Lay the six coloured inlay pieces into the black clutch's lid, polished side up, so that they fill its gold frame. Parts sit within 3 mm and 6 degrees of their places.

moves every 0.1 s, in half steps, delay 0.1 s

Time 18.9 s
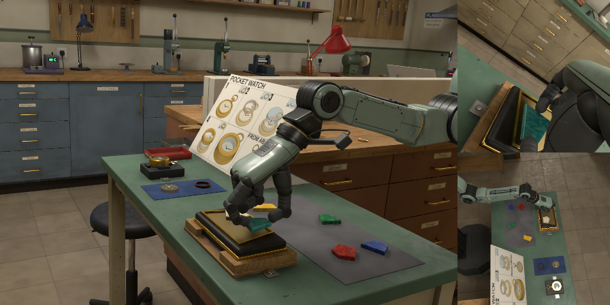C515 R518585449500600500409500459025t522526629i522585631m508554576r487552567e624537495

R502514502
R500512500
R500510500
hold
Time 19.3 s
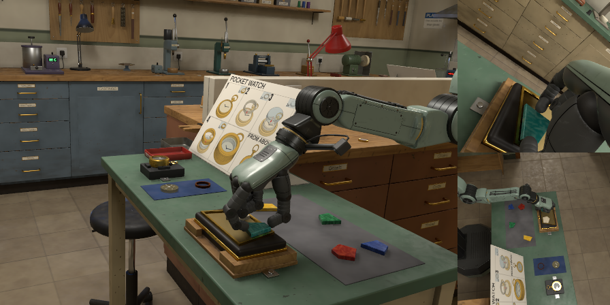C515 R518587449500600499409500459025t522526629i522585631m508554576r487552567e625537495

R504502499t500505499i501494498
Rt500502500i500498500
Rt500499500i500501500
hold
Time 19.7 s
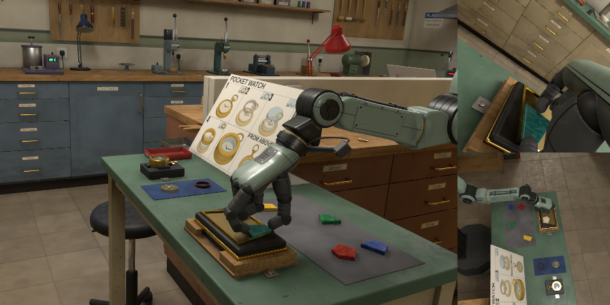C515 R519588449500600499409499459025t522526629i523585631m508554576r487552567e625537495

Rt500498500i500502500
Rt500497500i500503500m500499503r500499502
Ri499504500m500498508r500499506
Rm500498509r500499506
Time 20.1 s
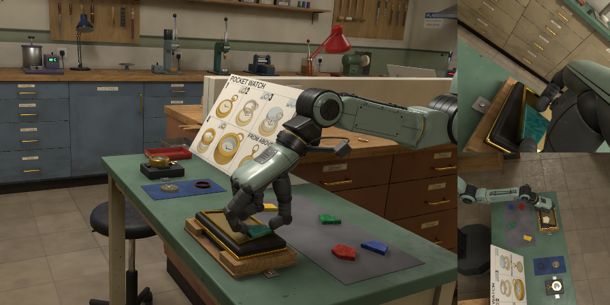C515 R519588449500600499409499459028t522524629i522588631m508553577r487551569e625537495

Rm500499508r500499507
Rm500500506r500499506
Rr500498505
Rm500501503r500499503
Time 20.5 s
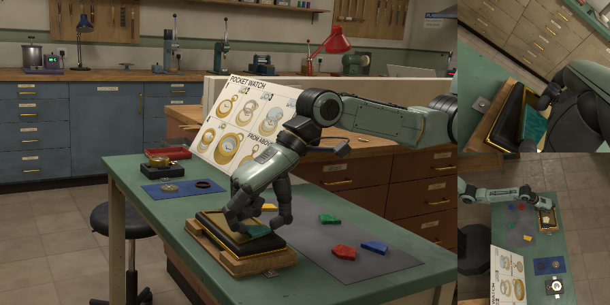C515 R519588449500600499409499459029t522523629i522590631m508552588r487549577e625537495

hold
R500498500
R500488500
R498478502t499500500
R489476520502504500500i500499500
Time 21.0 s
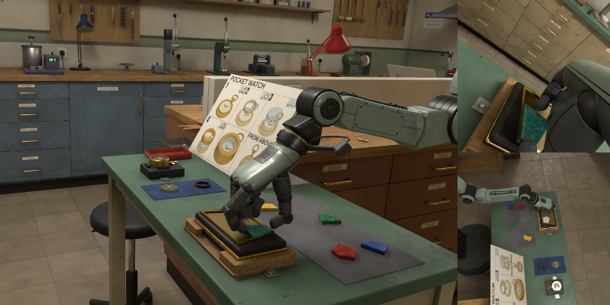C515 R518586449500600499409499459030t522523629i522590631m508553590r487548579e625537495

R478480542502510500500
R466490568500516498500
R456500585500520500500
R462508572500518500500
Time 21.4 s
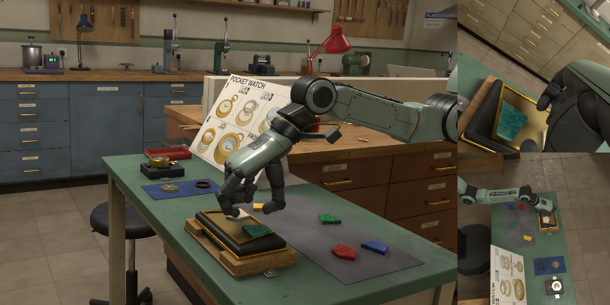C515 R513583460500600500405500468029t522523629i522589631m508553590r487548579e621536498

R475514548500512500500
R489516522
R499516504
R502512498
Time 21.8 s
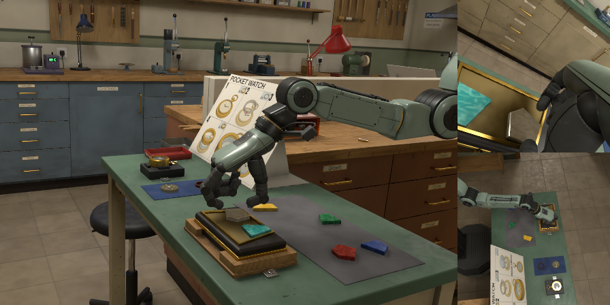C515 R508586469501600499403500475029t522523629i522589631m508553590r487549579e620535500

R502510500
R504506501
R509502503
R509500503
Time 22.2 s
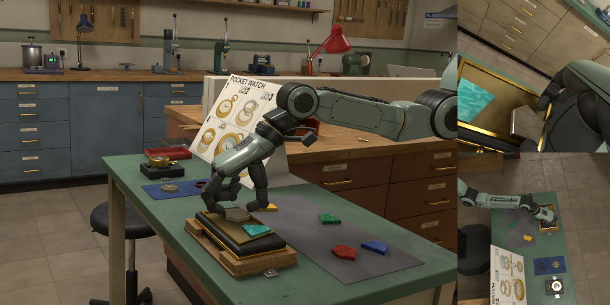C515 R509588469500600500403500475029t522523629i522589631m508553590r487549579e621536500

R508500501
hold
hold
hold
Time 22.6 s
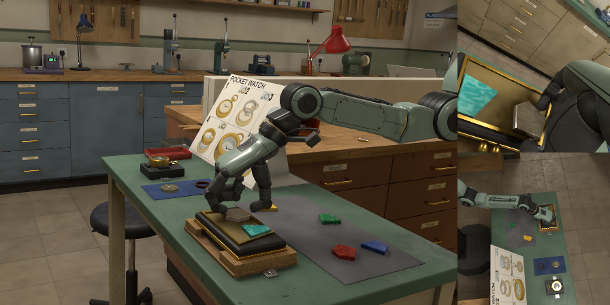C515 R510588470500600500403500475029t522523629i522589631m508553590r487549579e622537500

R502500502
R504500501
R504500501
R504500501
R502500502502500500500
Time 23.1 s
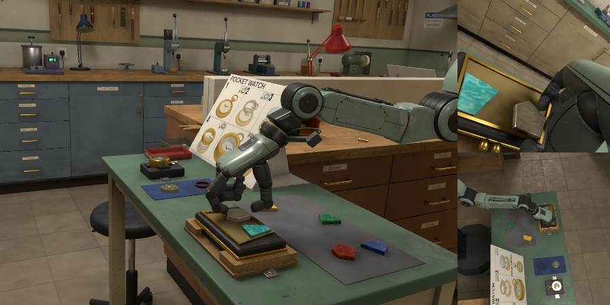C515 R511588470500600500403500475029t522523629i522589631m508553590r487549579e623537500

hold
hold
hold
R502488500
R504478501500498500500
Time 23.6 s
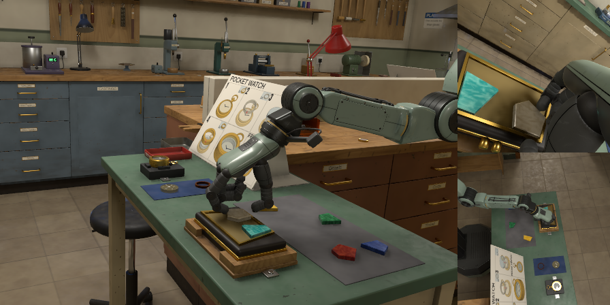C515 R511588470500600501403500475029t522523629i522589631m508553590r487549579e623537500

R517476508498484500500
R535480515498468500500
R548486523500452500500
R559492528500442500500
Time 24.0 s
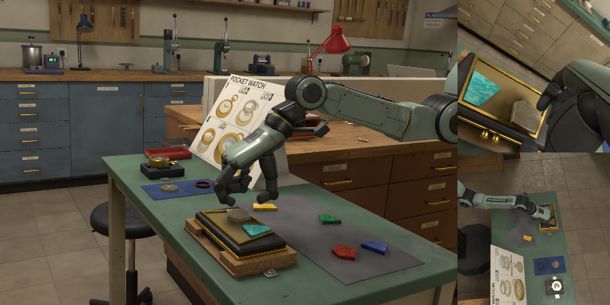C515 R515583472500600500407500463029t522523629i522589631m508553590r487549579e625538502

R565498529500436498500
R567502530500432498500
R572506534500430498500
R576510535500426498500
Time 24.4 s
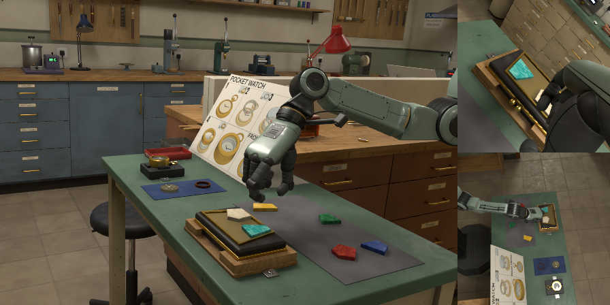C515 R530582479499600500439500421029t522523629i522589631m508553590r487549579e630541509

R578514535499422496500
R578518537499422496500
R578524537499422496500
R578534535499422496500
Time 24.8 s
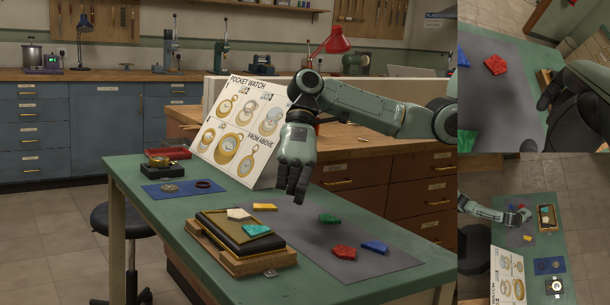C515 R545585485498600500485500401029t522523629i522589631m508553590r487549579e630541512

R569540530502432498500
R548542521502454498500
R526534512501474496500
R511518504
